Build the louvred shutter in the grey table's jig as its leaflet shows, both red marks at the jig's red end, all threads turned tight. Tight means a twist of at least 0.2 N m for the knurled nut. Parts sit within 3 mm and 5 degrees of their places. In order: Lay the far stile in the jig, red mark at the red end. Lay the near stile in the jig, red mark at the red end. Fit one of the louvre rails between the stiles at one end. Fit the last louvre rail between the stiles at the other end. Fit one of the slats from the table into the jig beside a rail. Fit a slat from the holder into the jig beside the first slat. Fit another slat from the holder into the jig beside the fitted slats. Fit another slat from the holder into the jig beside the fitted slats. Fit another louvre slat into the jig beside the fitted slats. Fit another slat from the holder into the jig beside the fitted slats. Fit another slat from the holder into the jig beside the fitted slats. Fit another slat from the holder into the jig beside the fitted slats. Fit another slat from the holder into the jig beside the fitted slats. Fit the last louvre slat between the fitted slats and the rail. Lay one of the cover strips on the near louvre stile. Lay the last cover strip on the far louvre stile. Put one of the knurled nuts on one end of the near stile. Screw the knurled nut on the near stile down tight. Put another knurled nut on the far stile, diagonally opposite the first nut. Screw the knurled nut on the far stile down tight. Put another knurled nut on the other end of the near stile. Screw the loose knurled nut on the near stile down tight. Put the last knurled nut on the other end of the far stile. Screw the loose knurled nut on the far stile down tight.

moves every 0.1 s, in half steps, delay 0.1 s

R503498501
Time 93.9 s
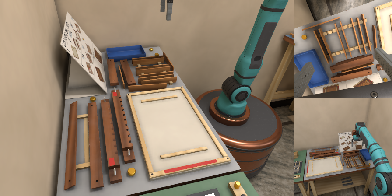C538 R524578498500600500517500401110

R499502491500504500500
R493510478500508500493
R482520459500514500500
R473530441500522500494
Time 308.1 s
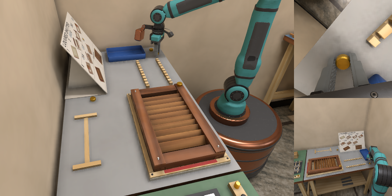C538 R519649547500600500465500406024

R500436450500486500500
R500458440500472500500
R500480421499462498500
R499490402499458498500
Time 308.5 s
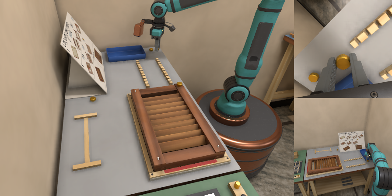C538 R519639538500600501476501403024

R499494387498458501500
R500494382498456501500
R502494381498456501500
R500494382497456499500
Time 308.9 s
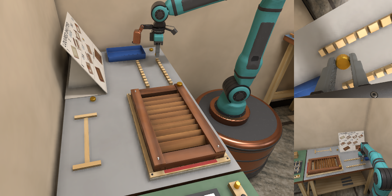C538 R518638517500600501504501400024

R499496380497458499500
R497496381497458499500
R499496380498456501500
R499496380498456501500
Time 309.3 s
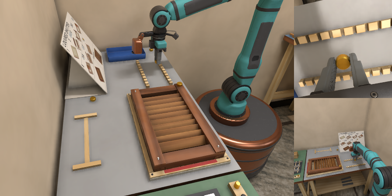C538 R518638495500600501532501405024

R499494380497456499500
R498494383497458499500
R498496383497458499500
R500496382497458499500
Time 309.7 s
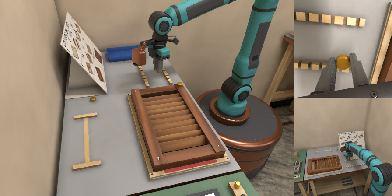C538 R517637472500600501557500418024

R499496380499456498500
R497496381500456500500
R497496381498456501500
R498496383497456499500
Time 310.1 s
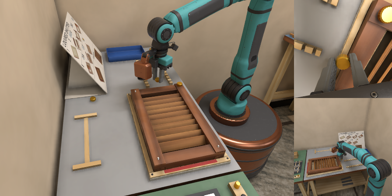C538 R517637450500600501578501437024

R500494382497456499500
R498496383499458498500
R497494381498458501500
R497496381497456499500
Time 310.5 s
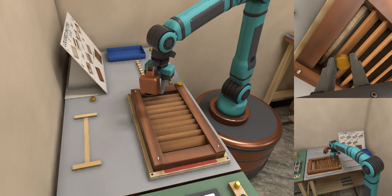C538 R516636428500600501592500462024

R498496383497456499500
R498496383499456498500
R498494383500458500500
R498494383500458500500
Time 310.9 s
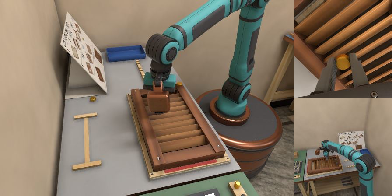C538 R516636405500600501599500490024

R498494383498456501500
R497496384497456499500
R497496384497456499500
R498494383499458498500
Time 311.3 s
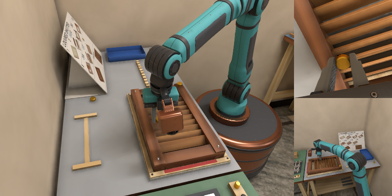C538 R515635383500600500598500518024

R500494385500458500500
R501494386500458500500
R501494393498460501500
R500496406497464499500
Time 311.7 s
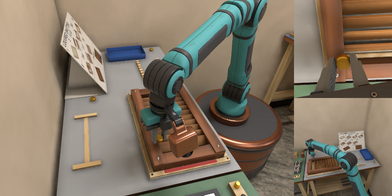C538 R514635361500600501590499544024

R499508438497476499500
R499518469500488500500
R501514490
hold
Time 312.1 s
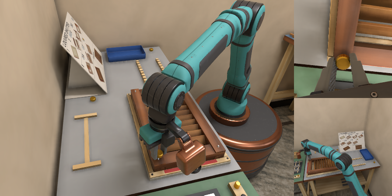C538 R514637350500600500582500557024

hold
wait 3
R501496504
R502496506
hold
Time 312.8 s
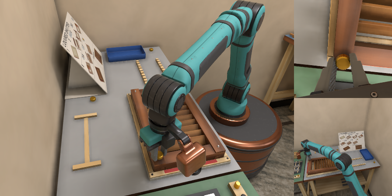C538 R514637350500600501582500557024

hold
R501496502
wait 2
R499500503
R499502503
R499506503
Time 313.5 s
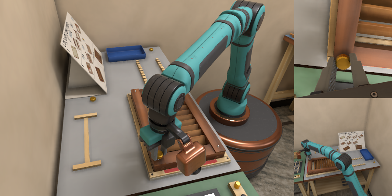C538 R514638350500600501582500557024

R501506502
R502504503
R502502503498508501500
R501500502498546501500
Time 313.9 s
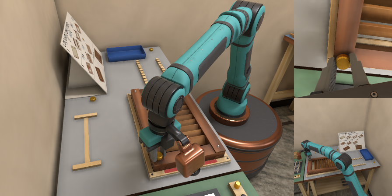C538 R514639350500600501582500557025

R501500502500590500500
R501498502499618498500
R501498502498626501500
R501496502498626501500
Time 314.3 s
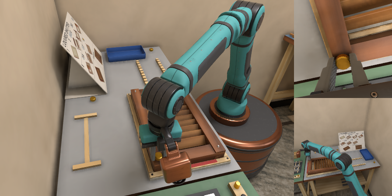C538 R514640350500600500599499513024

R501496502498626501500
R501496502498626501500
R501496502499628503500
R501496502501628502500
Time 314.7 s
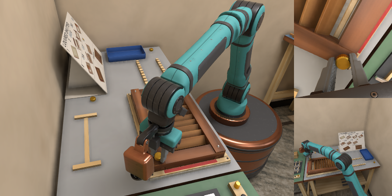C538 R514640350500600500576500436024

R499496503500628500500
R499496503500628500500
R499496503501628502500
R501496504501626502500
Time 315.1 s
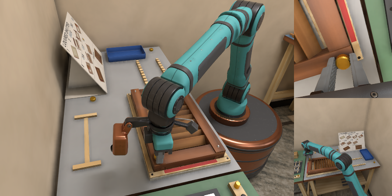C538 R514640350500600500503500400024

R501496504500626500500
R501496504500628500500
R501496504500628500500
R501496504500628500500
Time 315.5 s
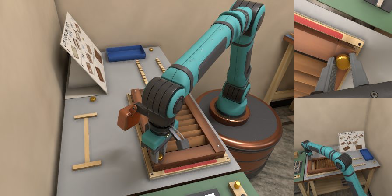C538 R514640350500600499428500431024

R501496504500628500500
R501496504500628500500
R501496504500620500500
R501496504500580500500
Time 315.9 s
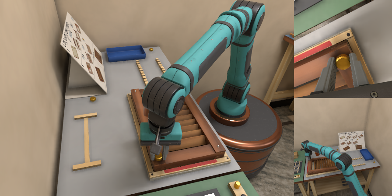C538 R514640350499600499400499507024

R501496504502536499500
hold
hold
R501496504500500500500
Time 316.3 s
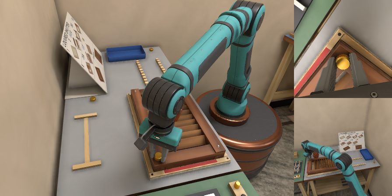C538 R514640350500600500409500542024

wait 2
R501498504500500500510
R501498504500500500507
R502496503
hold
